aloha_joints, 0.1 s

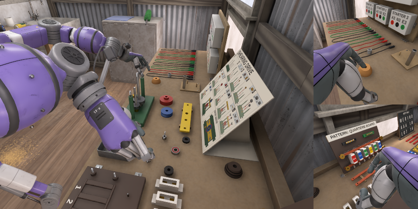R joints 141 36 -106 108 -121 95 -26, 603 -156 239, 54 18 -82, 31 -95 0, 25, tips 16 19 106, 16 74 108, 6 44 74, -10 40 66. L joints 122 78 -106 91 47 -45 110, 600 498 105, 50 -24 -83, -45 -89 0, 43, tips 15 -7 124, 15 -87 125, 6 -44 74, -10 -41 66. Torso joints 404. Base. Camera 606 -421 529, 5 82 -58, 100 -6 0
[2.124, 1.358, -1.854, 1.586, 0.827, -0.784, 1.928, 0.45, 0.015, -0.007, 0.124, 0.015, -0.087, 0.125, 0.006, -0.044, 0.074, -0.010, -0.041, 0.066, 2.460, 0.622, -1.853, 1.885, -2.107, 1.654, -0.461, 0.26, 0.016, 0.019, 0.106, 0.016, 0.074, 0.108, 0.006, 0.044, 0.074, -0.010, 0.040, 0.066, 0.404, 0.000, 0.000, 0.000]

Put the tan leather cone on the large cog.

[2.034, 1.271, -1.853, 1.381, 0.791, -0.725, 2.036, 0.46, 0.015, -0.007, 0.124, 0.015, -0.087, 0.125, 0.006, -0.044, 0.075, -0.010, -0.041, 0.066, 2.460, 0.622, -1.853, 1.884, -2.107, 1.653, -0.462, 0.26, 0.016, 0.019, 0.106, 0.017, 0.073, 0.108, 0.006, 0.044, 0.074, -0.010, 0.040, 0.066, 0.404, 0.000, 0.000, 0.000]
